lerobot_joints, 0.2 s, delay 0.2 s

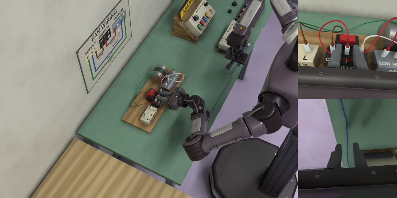R joints 116 38 -137 131 -74 -5 -94, 329 -265 57, -1 -34 -94, 100 -1 0, 22. L joints 60 40 -110 102 48 -58 -116, 592 116 61, 94 0 -33, 0 -100 1, 22. Torso joints 700. Base. Camera 88 1097 1667, 28 -48 -83, -88 -48 -2
{"right_j1.pos": 115.5, "right_j2.pos": 37.7, "right_j3.pos": -137.0, "right_j4.pos": 130.9, "right_j5.pos": -73.8, "right_j6.pos": -5.0, "right_j7.pos": -94.4, "right_grip.pos": 20, "left_j1.pos": 59.8, "left_j2.pos": 40.1, "left_j3.pos": -110.3, "left_j4.pos": 102.5, "left_j5.pos": 48.3, "left_j6.pos": -57.6, "left_j7.pos": -116.5, "left_grip.pos": 20, "t1.pos": 700.5, "forward.pos": 0.0, "left.pos": 0.0, "turn_left.pos": 0.0}

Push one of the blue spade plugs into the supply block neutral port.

{"right_j1.pos": 115.5, "right_j2.pos": 37.7, "right_j3.pos": -137.0, "right_j4.pos": 131.0, "right_j5.pos": -73.8, "right_j6.pos": -5.1, "right_j7.pos": -94.3, "right_grip.pos": 20, "left_j1.pos": 60.4, "left_j2.pos": 40.8, "left_j3.pos": -113.5, "left_j4.pos": 106.0, "left_j5.pos": 54.4, "left_j6.pos": -58.5, "left_j7.pos": -120.8, "left_grip.pos": 20, "t1.pos": 700.5, "forward.pos": 0.1, "left.pos": 0.1, "turn_left.pos": 0.0}
